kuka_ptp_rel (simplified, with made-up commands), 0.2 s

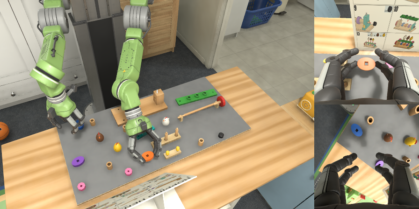R joints 13 -16 90 23 41 -121 -15, 503 -297 129, 0 0 -100, 73 68 0, 44, tips 18 -30 146, 18 30 146, -18 29 147, -18 -29 147. L joints -31 27 40 9 -24 -48 155, 717 -71 78, 71 3 -70, 2 -100 -1, 37, tips 18 27 147, 18 -26 146, -18 -29 147, -18 29 147. Torso joints 764. Base. Camera 1131 -249 869, -59 30 -75, 43 90 2

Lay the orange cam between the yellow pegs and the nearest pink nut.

R: PTP_REL {A1 -0.05, A2 -0.20, A3 0.16, A4 0.09, A5 0.00, A6 -0.03, A7 0.07}
R: GRIP(43.3)
L: PTP_REL {A1 -0.64, A2 5.96, A3 -10.50, A4 0.94, A5 -4.10, A6 3.08, A7 3.32}
L: SET_middle({middle_x 0.0, middle_y 1.0, middle_z 0.0})
L: SET_ring({ring_x 0.0, ring_y -1.2, ring_z -0.1})
